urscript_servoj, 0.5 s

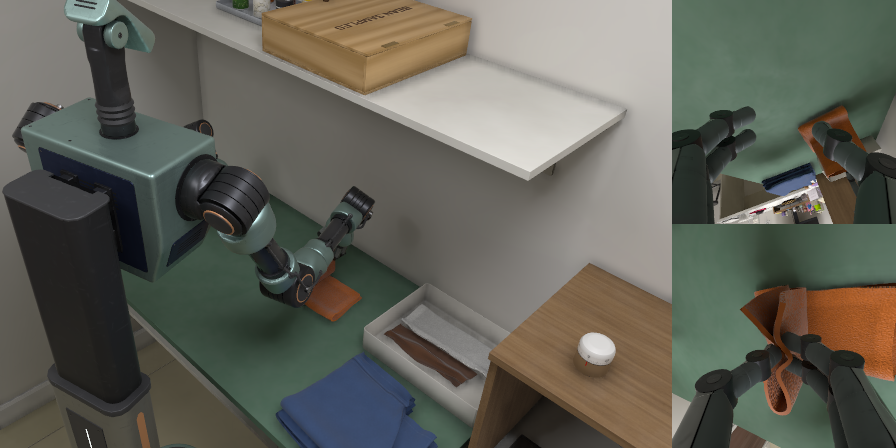R joints 22 3 79 28 -92 110, 566 -161 137, 13 42 -90, -27 -86 -43, 0, tips 0 -10 146, 12 5 147, -12 6 147. L joints 38 7 53 36 -99 134, 584 187 152, -11 -50 -86, 73 -62 27, 51, tips 0 34 145, 12 -33 147, -12 -34 147. Torso joints 838. Base. Camera -685 -837 1243, 72 38 -58, 49 -87 4
servoj([0.3821, 0.0518, 1.3717, 0.4802, -1.6124, 1.9112]) # right
rq_move(255) # right
set_thumb([0.000, -0.010, 0.146]) # right
set_index([0.012, 0.005, 0.147]) # right
set_middle([-0.012, 0.006, 0.147]) # right
servoj([0.6692, 0.1255, 0.9223, 0.6221, -1.7335, 2.3434]) # left
rq_move(152) # left
set_thumb([0.000, 0.034, 0.145]) # left
set_index([0.012, -0.033, 0.147]) # left
set_middle([-0.012, -0.034, 0.147]) # left
set_torso([0.838])
set_base([0.000, 0.000, 0.0000])

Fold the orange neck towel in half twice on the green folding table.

servoj([0.3752, 0.0704, 1.3721, 0.4988, -1.6082, 1.9053]) # right
set_thumb([0.000, 0.011, 0.136]) # right
set_index([0.012, -0.011, 0.139]) # right
set_middle([-0.012, -0.009, 0.140]) # right
servoj([0.6686, 0.1255, 0.9234, 0.6223, -1.7334, 2.3435]) # left
set_base([0.000, 0.000, 0.0002])
